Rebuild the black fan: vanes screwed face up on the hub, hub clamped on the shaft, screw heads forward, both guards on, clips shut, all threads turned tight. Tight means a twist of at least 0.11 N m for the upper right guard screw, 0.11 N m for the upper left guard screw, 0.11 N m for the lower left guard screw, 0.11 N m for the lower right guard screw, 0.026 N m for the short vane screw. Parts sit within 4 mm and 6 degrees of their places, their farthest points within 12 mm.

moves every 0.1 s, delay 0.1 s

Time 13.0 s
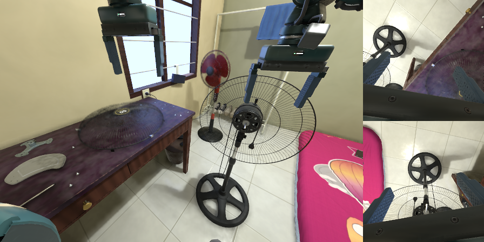C532 R558533323500600500403500524110e596492259 L470518333499600500403499523110e418483284 E514532

hold
R500499500 L500498500
R500495500e500494500 L500494500e500494500
R500488500e500488500 L500489500e500488500
R500483500e500482500 L500484500e499483500
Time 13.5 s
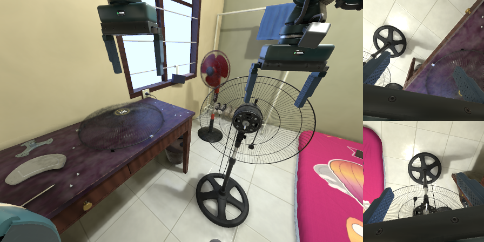C532 R558533323500600500403500524110e596493259 L470518333499600500403499523110e418484284 E514532

R500479500e500480500 L500479500e500480500
R500475500e499478500 L500475500e501478500
R500473500e499478500 L500473500e502478500
R500476500e499479500 L500476500e501479500
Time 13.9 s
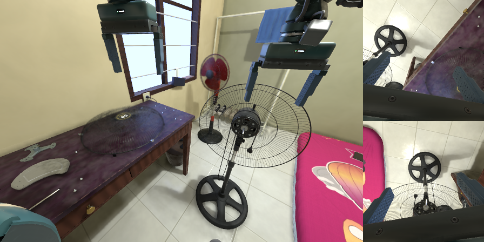C532 R558532323500600500403500524110e595493259 L470516333499600500403499523110e418484284 E514532

R500479500e500479500 L500479500e500479500
R500480500e500479500 L500480500e500479500
R500481500e500479500 L500481500e499479500
R500480500e500479500 L500480500e500479500
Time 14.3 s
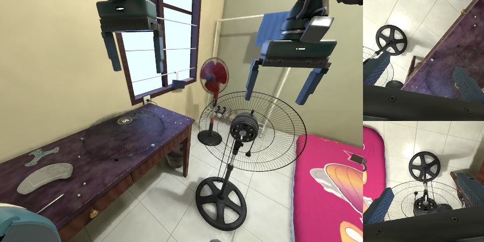C532 R558531323500600500403500524110e595493259 L470516333499600500403499523110e419484284 E514532

R500478500e500479500 L500478500e500479500
R500479500e500479500 L500479500e500479500
R500480500e500479500 L500480500e500479500
R500479500e500479500 L500479500e500479500
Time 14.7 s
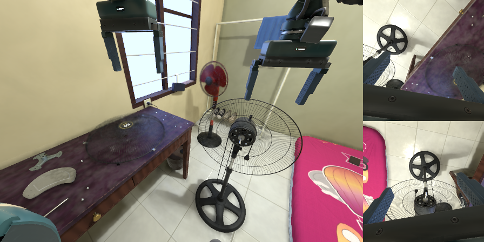C532 R558531323500600500403500524110e595493259 L470516333499600500403499523110e419484284 E514532

R500479500e500479500 L500479500e500479500
R500479500e500479500 L500479500e500479500
R500481500e501480500 L500481500e499479500
R500480500e501479500 L500480500e500479500
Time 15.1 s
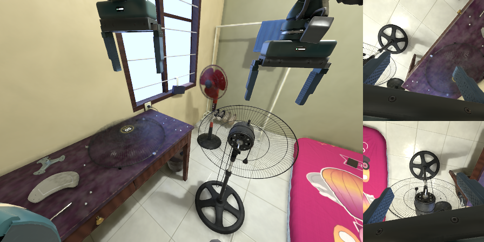C532 R558531323500600500403500524110e595492259 L470516333499600500403499523110e419484284 E514532

R500479500e500479500 L500479500e500479500
R500479500e500479500 L500479500e500479500
R500481500e501479500 L500481500e499479500
R500485500e502480500 L500485500e498479500
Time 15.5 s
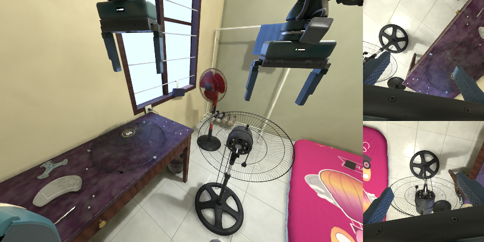C532 R558532323500600500403500524110e595493259 L470516333499600500403499523110e419484284 E514532

R500491500e502486500 L500490500e498486500
R500496500
hold
hold
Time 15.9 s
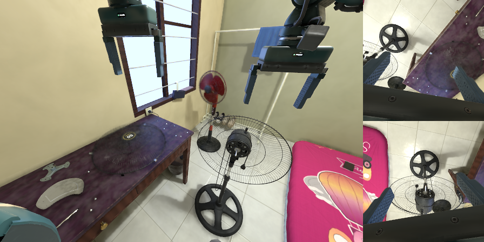C532 R558534323500600500403500524110e596492259 L470518333499600500403499523110e418483284 E514532

hold
hold
E500502
E498518
E495542
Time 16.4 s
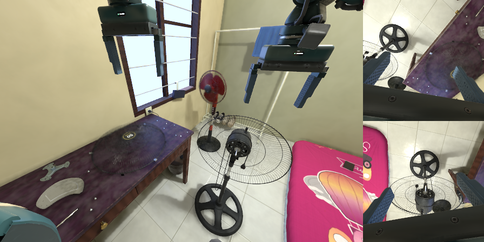C532 R558533323500600500403500524110e596492259 L470518333499600500403499523110e418483284 E514532

E492563
E492566
E494547
hold
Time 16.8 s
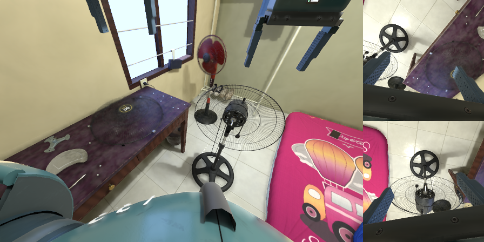C546 R556528327500600500402500521110e595486264 L467512334499600500402499520110e416478284 E512545

hold
hold
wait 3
B501500501
B506501509
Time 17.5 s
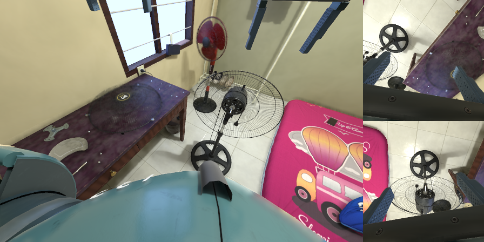C549 R555527328500600500402500520110e594485266 L467511334499600500402499519110e416477284 E511549

B515502525
B525504542
B534507556
B540508564
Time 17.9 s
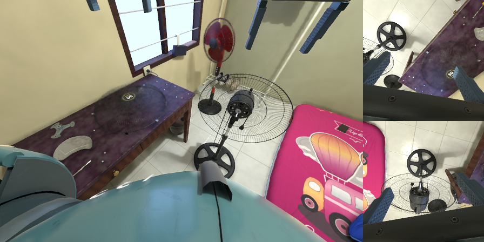C549 R555526328500600501402500520110e594485266 L467511334499600500402499519110e416477285 E511549

B542508567
B540508566
B534507557
B526505544
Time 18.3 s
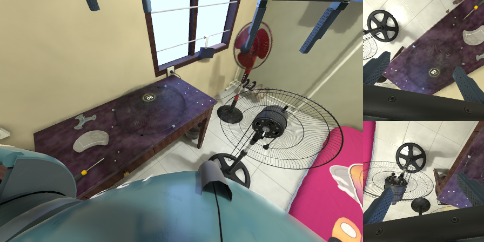C549 R555527328500600500402500520110e594485265 L466511334499600500402499519110e416477284 E511549

B516503527
hold
hold
hold
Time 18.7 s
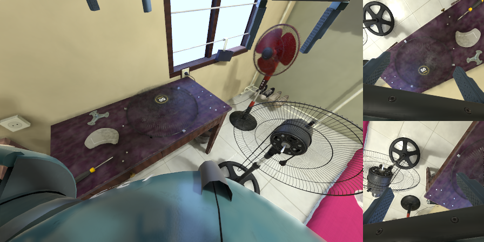C549 R555527328500600500402500520110e594485265 L467511334499600500402499519110e416477283 E511549

hold
hold
hold
hold
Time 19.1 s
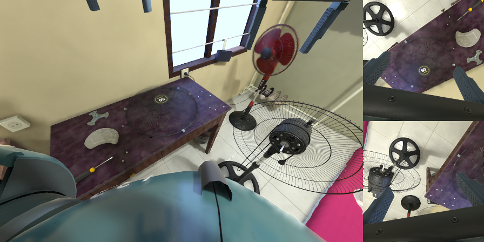C549 R555527328500600500402500520110e594485266 L467511334499600500402499519110e416477284 E511549

R502507498499504507460
R503515498499508515460
R506523497498513524460
R507527496498516529460
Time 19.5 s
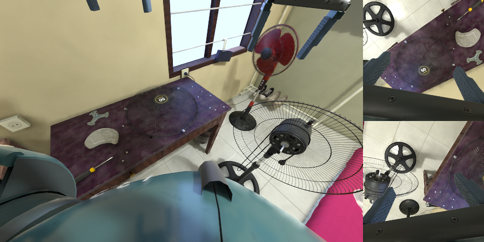C549 R555530327490599500404490526098e599488265 L467511334499600500402499519110e416477284 E511549

R507528496497518531460e544536478
R507527497497520530460e539536475
R508526498496522528460e536538472
R509526498496523527460e532538470
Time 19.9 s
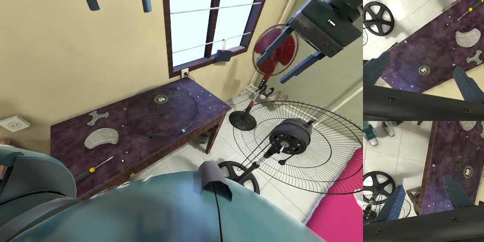C549 R558541326449586505426454549062e617503256 L467511334499600500402499519110e416477284 E511549

R510525499495525526463e526536469
R511525500495526525500e522534465
R512525501494527523500
R513525501494528521500
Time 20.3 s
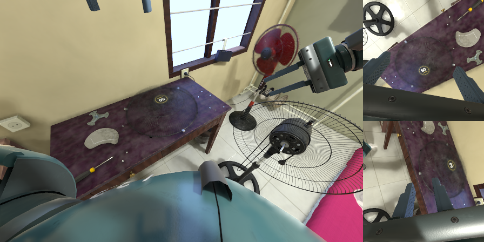C549 R562552326425562523471438572026e629518243 L467511334499600500402499519110e416477284 E511549

R514527501494529520500
R516527501495530520500
R517528501495531518500
R518529501495532517500
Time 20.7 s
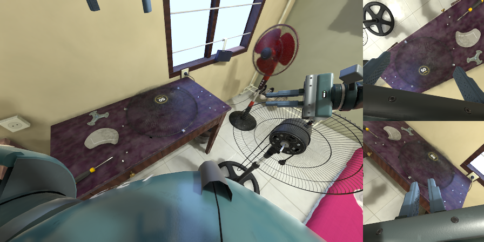C549 R568564326425541551522443579016e634531228 L467511334499600500402499519110e416477284 E511549

R519530501495532515500
R521531501496533514500
R522532500497534513500
R523534499498534511500
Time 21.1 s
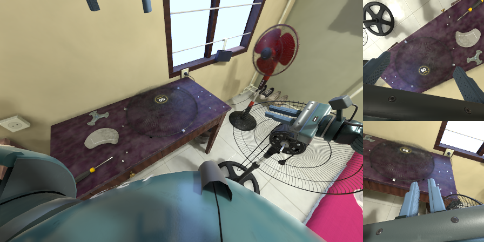C549 R575575326443532576563457565016e634538217 L467511334499600500402499519110e416477284 E511549

R524534499500535509500
R525535498501536507500
R527535497503536506500e499515537
R528535495506536504500
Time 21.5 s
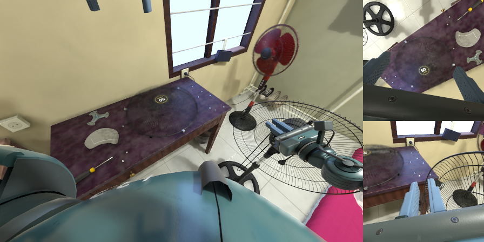C549 R586591326488527596594471520016e634541222 L467511334499600500402499519110e416477284 E511549

R528535494508536502500
R526533494510535500500
R526533493512535497500
R525534491513534496500
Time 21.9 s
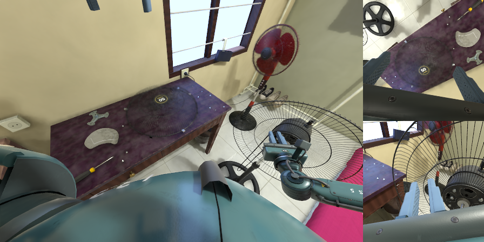C549 R597605323536517592592477468016e630553242 L467511334499600500402499519110e416477284 E511549

R524536490512529496500
R524539490510523497500
R521537492506514498500e480528509
R516531495e488516504
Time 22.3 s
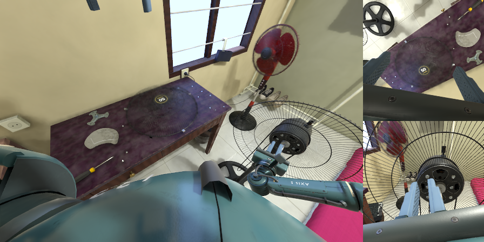C549 R607621319571500571569482430016e619572255 L467511334499600500402499519110e416477284 E511549

R509518498
hold
hold
hold
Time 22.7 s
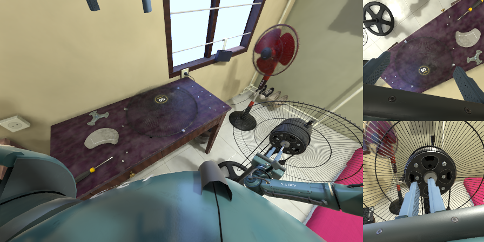C549 R611630318574498567566483427016e615576256 L467511334499600500402499519110e416477284 E511549

R503499506
R507498511
R510497517
R512496521
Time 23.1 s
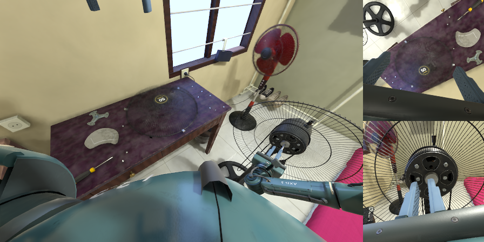C549 R613629320574498567566483427016e616576256 L467511334499600500402499519110e416477284 E511549

R512495524
R513496523500499499500
R515497521
R517498519
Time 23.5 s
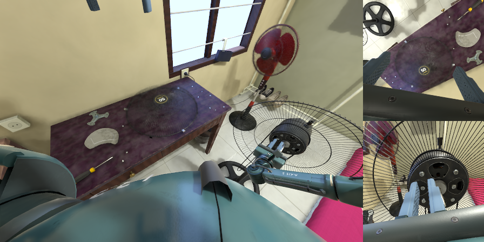C549 R618628329574498567566482427016e615574258 L467511334499600500402499519110e416477284 E511549

R515499515
R512499511
R507500506
hold
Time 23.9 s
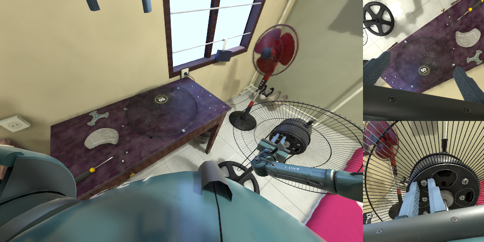C549 R624627336573497568566482427016e615573259 L467511334499600500402499519110e416477284 E511549

hold
hold
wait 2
R501501501
R503501502
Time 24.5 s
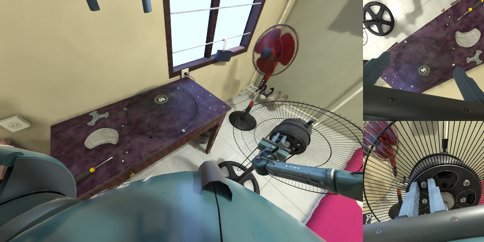C549 R625627336573497568566482427016e615573259 L467511334499600500402499519110e416477284 E511549

R504501503
R504500503
R504500504
R500500500
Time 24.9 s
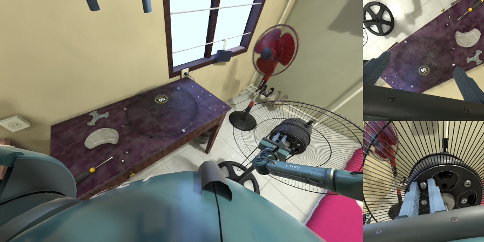C549 R626627337573497568567482428016e615573260 L467511334499600500402499519110e416477284 E511549

hold
hold
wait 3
R501499500
R501498500501501501484
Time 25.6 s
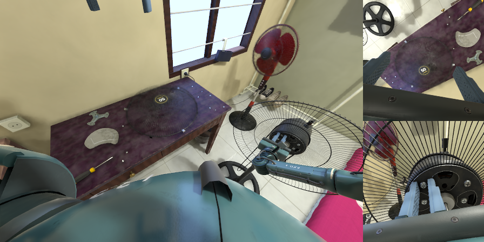C549 R626627337573497568566482427016e615573260 L467511334499600500402499519110e416477284 E511549

hold
hold
R502499500500500500500
hold
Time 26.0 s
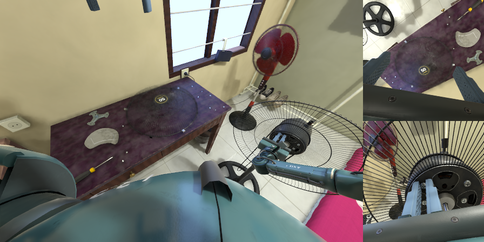C549 R626627337574498567566483427010e615573259 L467511334499600500402499519110e416477284 E511549

R502499500504500504500
R502499500508500507500
R502499500507500505500
hold
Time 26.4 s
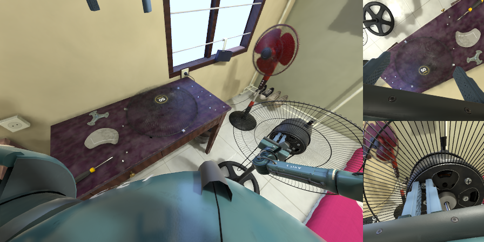C549 R626627337573498568568491427010e616573259 L467511334499600500402499519110e416477284 E511549

hold
R500500500500500500500
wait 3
R500500500501500500510
R500500500501500500507
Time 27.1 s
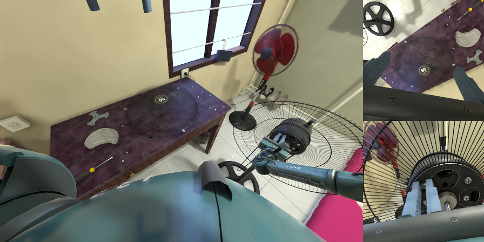C549 R626627337573498568568491427010e616573259 L467511334499600500402499519110e416477284 E511549

hold
R500500500500500501500
hold
hold
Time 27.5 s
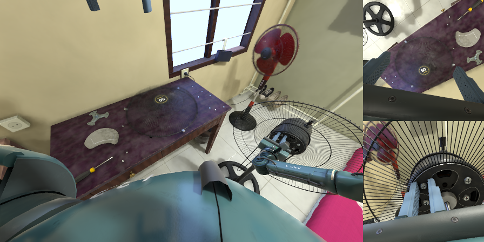C549 R626627337573497568568492427017e615573259 L467511334499600500402499519110e416477284 E511549

R499500498498501498500
R498500494495501495500
R501498490494500495500
R507495485496500497500
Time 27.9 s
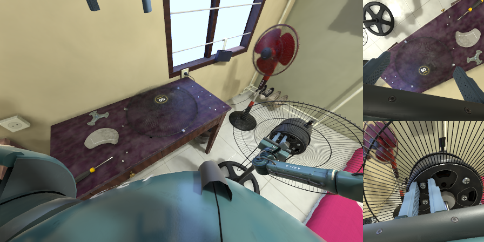C549 R625627336574497567567488426017e616573259 L467511334499600500402499519110e416477284 E511549

R512494482
R516496481
R518501481
R519505482
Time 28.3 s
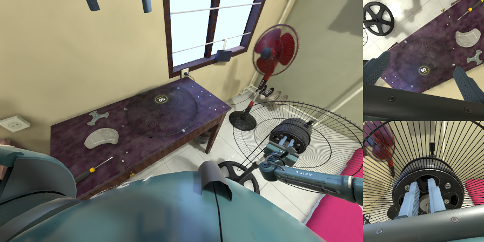C549 R630625329574498567566483427017e620570253 L467511334499600500402499519110e416477284 E511549

R516507486
R512506489
R506503494
R502501498
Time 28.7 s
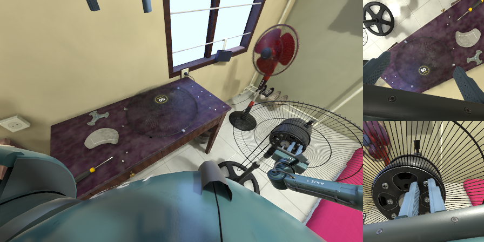C549 R636627323574498568566483427017e623569248 L467511334499600500402499519110e416477284 E511549

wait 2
R501500501
R502499503
R503498504
R504499504
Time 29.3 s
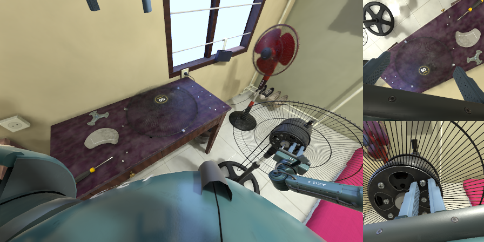C549 R638627323574498567566483427017e623569248 L467511334499600500402499519110e416477284 E511549

R504499504
R504499504
R500500500
hold
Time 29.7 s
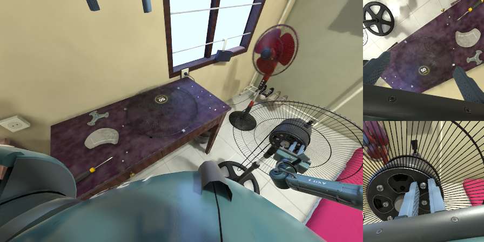C549 R639627324574498567566483427017e623569249 L467511334499600500402499519110e416477284 E511549

hold
hold
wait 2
R500499501500500499500
R500499501500500499483
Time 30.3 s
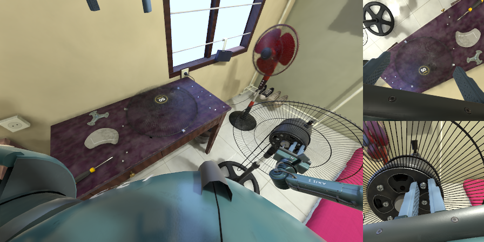C549 R638627323574498567566483427017e623569248 L467511334499600500402499519110e416477284 E511549

R500499501500499499500
hold
R501499501
R501499501501500501500
R501499501504500504500
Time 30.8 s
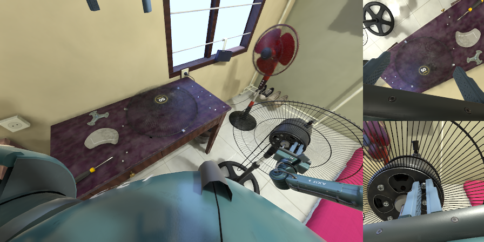C549 R638627324573497568567482427010e623569248 L467511334499600500402499519110e416477284 E511549

R501499501507500507500
R501499501506500505500
hold
R501499501502500501500
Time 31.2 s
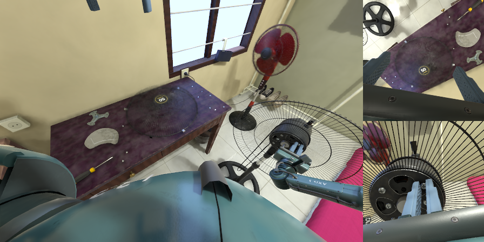C549 R638627324573498568567490427010e623569248 L467511334499600500402499519110e416477284 E511549

hold
R501499501501500501510
R501499501501500501507
hold
R502500500
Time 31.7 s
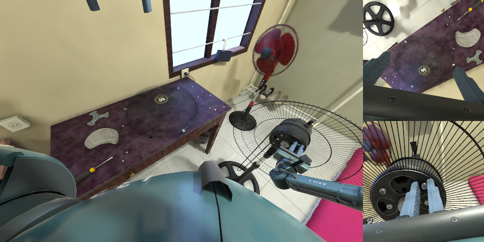C549 R638627324573498568568492427014e623569248 L467511334499600500402499519110e416477284 E511549

hold
hold
R499501497497500497500
R498503495494500494500
R498509493494500495500
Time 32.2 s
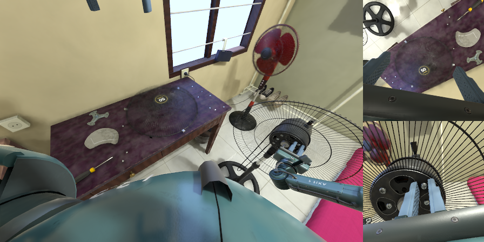C549 R638627323573497568567489427017e623569248 L467511334499600500402499519110e416477284 E511549

R500516493496500497500
R501522494
R502525496
R500526500
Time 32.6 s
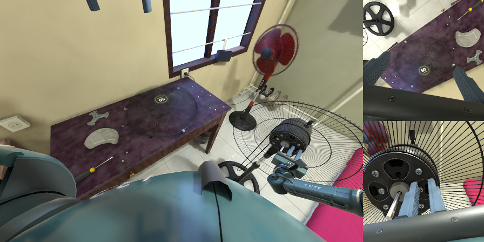C549 R638634320573497568567482428017e621572248 L467511334499600500402499519110e416477284 E511549

R498526504
R497522506500501500500
R498516505
R499509503500500500500
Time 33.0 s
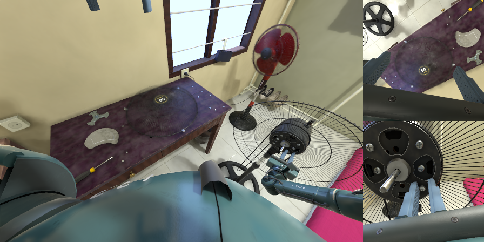C549 R637644322574497568566482427017e615580251 L467511334499600500402499519110e416477284 E511549

hold
hold
hold
R501500501
R503500502
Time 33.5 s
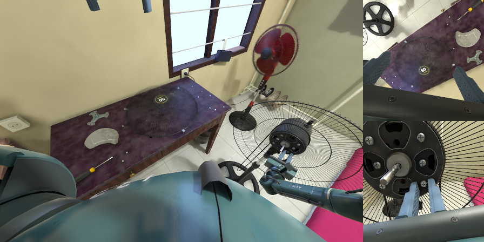C549 R637645323573497568566482427017e613582252 L467511334499600500402499519110e416477284 E511549

R504499503
R504499504
R504500504
R500500500
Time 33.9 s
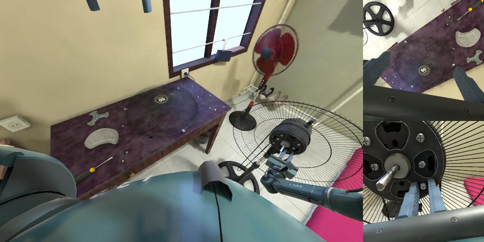C549 R639645324573497568566482427017e613582253 L467511334499600500402499519110e416477284 E511549

hold
hold
hold
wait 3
R501501500500500501483
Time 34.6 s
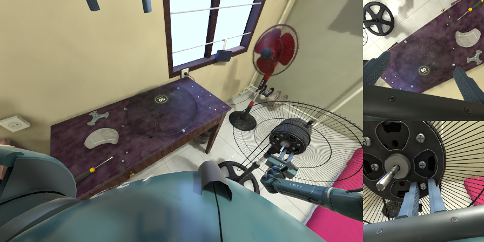C549 R639645324573497568566482427017e613582252 L467511334499600500402499519110e416477284 E511549

hold
hold
R501500500
hold
R501500500504501504500
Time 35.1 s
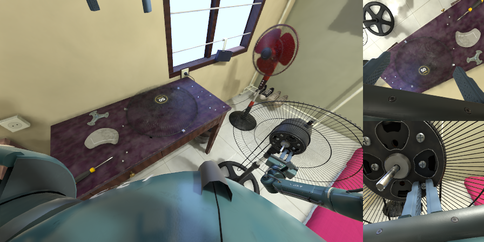C549 R639645324573497568567483427010e613582252 L467511334499600500402499519110e416477284 E511549

R501500500507500507500
R501500500506500505500
hold
hold
